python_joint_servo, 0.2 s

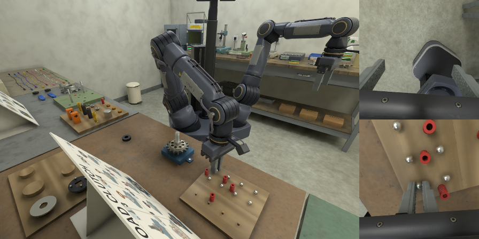R joints -14 34 3 90 -23 64 1, 491 -120 27, 0 0 -100, 46 -89 0, 10. L joints 2 -14 -15 93 -23 94 8, 272 420 221, 0 0 -100, 48 -88 0, 110. Torso joints 421. Base. Camera 893 -303 464, -86 13 -49, 15 99 -1
right.servo_j([-0.246, 0.597, 0.047, 1.575, -0.402, 1.109, 0.012])
right.gripper.move(0.010)
left.servo_j([0.037, -0.245, -0.266, 1.615, -0.401, 1.644, 0.148])
left.gripper.move(0.110)
torso.move(0.421)
base.move(0.000, 0.000, 0.000)

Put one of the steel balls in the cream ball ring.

right.servo_j([-0.250, 0.585, 0.050, 1.567, -0.398, 1.130, 0.009])
right.gripper.move(0.006)
